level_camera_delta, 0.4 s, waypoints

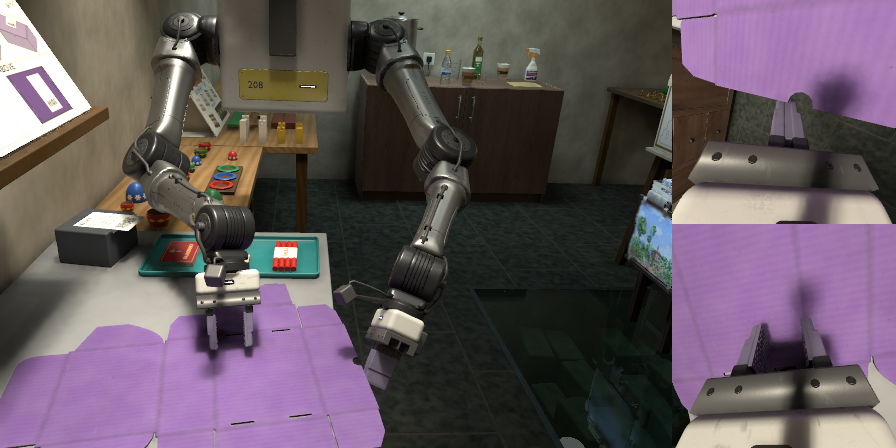R -143 497 721, 11 86 -50, -98 0 -22, 40. L 78 536 689, -37 76 -53, -19 50 84, 0. Base. Camera 1340, 1 38 92, 100 -4 0

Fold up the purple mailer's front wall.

R500509500500500500500 L493490489499503504500 B500500500
